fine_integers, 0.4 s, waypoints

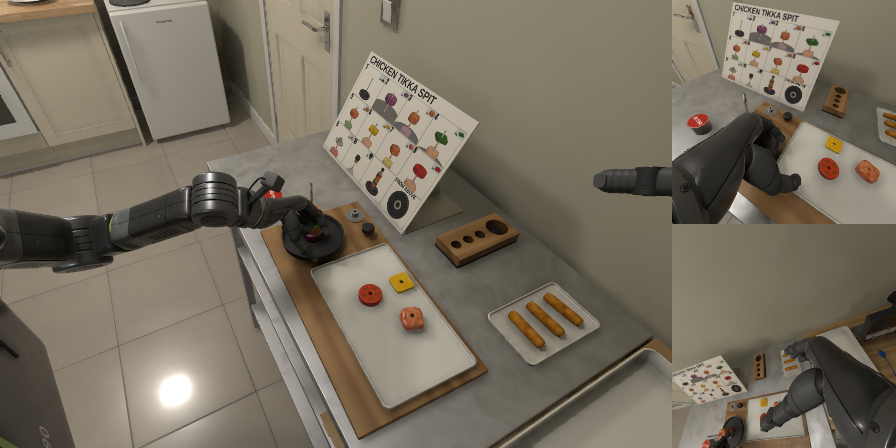R 505 -258 504, 28 77 -57, 81 -51 -29, 96, tips 15 -12 123, 21 106 124, 4 106 125, -13 107 122, -28 104 102. L 493 148 123, 32 -56 -76, -83 -56 6, 37, tips 15 -11 125, 15 -83 126, 6 -44 74, -10 -41 66, -21 -39 59. Camera 189 -271 675, 45 55 -70, 78 -62 2
50504,-25830,50356,-21130,-9674,-8515,9600,1494,-1194,12309,2112,10563,12425,394,10617,12531,-1255,10667,12163,-2815,10435,10223,49305,14847,12345,23485,-12075,8171,3700,1498,-1110,12458,1517,-8268,12562,645,-4352,7392,-978,-4057,6577,-2124,-3879,5920

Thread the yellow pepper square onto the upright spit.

50525,-25961,50327,-21119,-9683,-8531,9600,1493,-1193,12310,2112,10562,12425,394,10616,12531,-1256,10666,12164,-2815,10434,10224,57326,5649,8906,27948,-7428,7746,3717,1498,-1136,12457,1518,-8283,12563,647,-4353,7401,-980,-4057,6583,-2098,-3881,5927
